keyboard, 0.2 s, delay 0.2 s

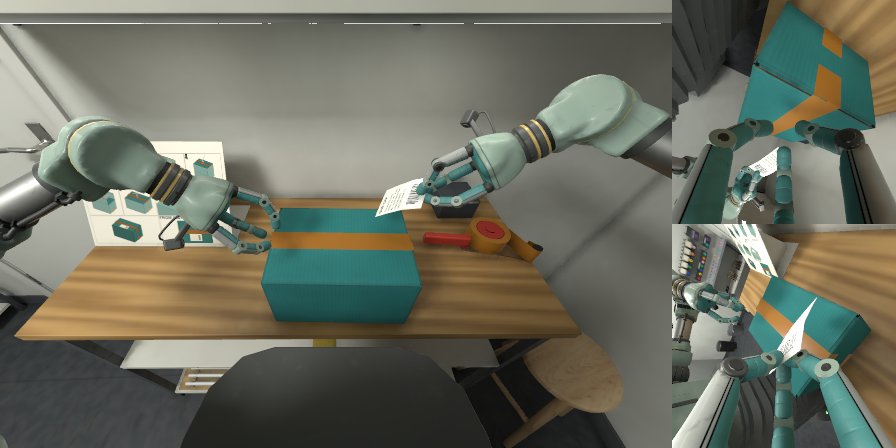R 166 274 356, -78 62 5, 62 78 -4, 0, tips 0 -9 146, 5 3 146, -6 3 145. L -131 330 307, 66 74 10, -66 52 53, 30, tips 0 23 147, 20 -11 147, -20 -11 147. Base. Head 0 45. Camera 1368, 0 71 71, 100 0 0

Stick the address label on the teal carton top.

R> a36 f20 s16 q7 j2 L> d8 f1 s2 i4 e5 j3
